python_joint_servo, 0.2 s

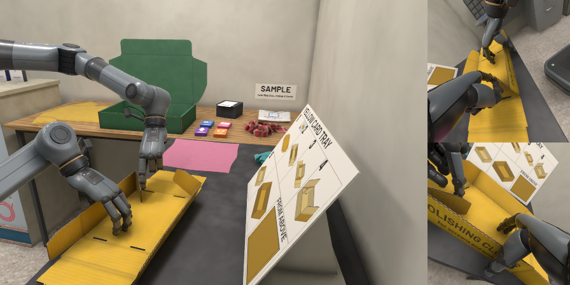R joints 22 13 -52 104 -10 -99 77, 507 -21 19, -2 1 -100, 92 -38 -2, 85, tips 17 -2 125, 28 96 125, 6 101 123, -17 93 121. L joints 68 57 -75 88 110 -59 -55, 588 155 51, 0 13 -99, 1 99 13, 0, tips 36 -77 95, 30 -110 121, 6 -40 65, -13 -37 59. Torso joints 635. Base. Camera 721 -630 444, 7 93 -35, 100 -7 1
right.servo_j([0.383, 0.235, -0.904, 1.817, -0.171, -1.732, 1.350])
right.gripper.move(0.085)
right.move_thumb(0.017, -0.002, 0.125)
right.move_index(0.028, 0.096, 0.125)
right.move_middle(0.006, 0.101, 0.123)
right.move_ring(-0.017, 0.093, 0.121)
left.servo_j([1.179, 0.995, -1.305, 1.535, 1.912, -1.026, -0.960])
left.gripper.move(0.000)
left.move_thumb(0.036, -0.077, 0.095)
left.move_index(0.030, -0.110, 0.121)
left.move_middle(0.006, -0.040, 0.065)
left.move_ring(-0.013, -0.037, 0.059)
torso.move(0.635)
base.move(0.000, 0.000, 0.000)

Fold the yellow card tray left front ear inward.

right.servo_j([0.379, 0.231, -0.893, 1.803, -0.145, -1.728, 1.345])
right.gripper.move(0.084)
right.move_thumb(0.017, -0.004, 0.124)
right.move_middle(0.006, 0.098, 0.125)
left.servo_j([1.176, 0.997, -1.306, 1.554, 1.908, -1.023, -0.955])
left.move_thumb(0.036, -0.078, 0.095)
left.move_index(0.030, -0.111, 0.120)
left.move_middle(0.006, -0.041, 0.065)
